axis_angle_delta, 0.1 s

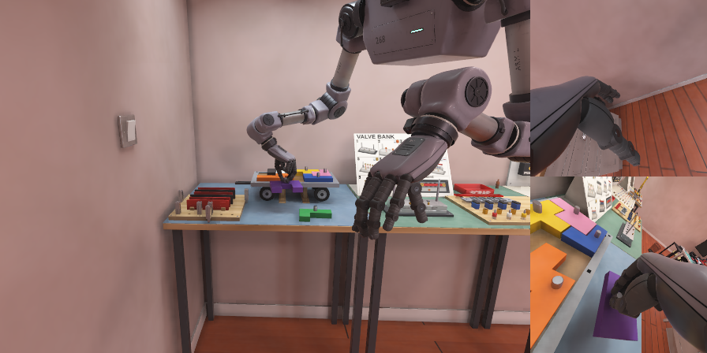R 195 -419 107, 0 0 -100, -86 52 0, 5, tips 15 36 124, 21 55 125, 5 56 125, -12 42 56, -28 40 51. L 340 301 222, -1 9 -100, -100 4 2, 96, tips 15 12 123, 26 -105 124, 5 -106 125, -16 -106 122, -40 -102 103. Base. Camera 699 663 415, -35 -90 -24, -93 36 0

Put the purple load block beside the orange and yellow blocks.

right position: 0.0 -0.1 1.9; rotation: -0.03 -0.71 0.70 0.1; gripper: 0.0; thumb: 0.2 1.9 -0.8; index: -0.1 -0.9 -0.4; middle: 0.0 -1.1 -0.6; ring: 0.0 0.0 0.0; little: 0.0 0.0 0.0
left position: 0.0 0.0 0.0
base: 0.0 0.0 0.0
